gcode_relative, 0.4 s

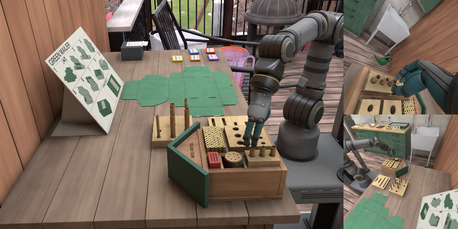R 299 295 988, 7 1 -100, 51 86 5, 19, tips 13 23 105, 18 55 105, 3 55 106. Base. Camera 483 894 1400, 1 -87 -49, -100 1 -3

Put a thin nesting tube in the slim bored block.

G91 G1 X37.8 Y-74.2 Z9.8 A-0.1 B1.3 C-8.0 S18.4
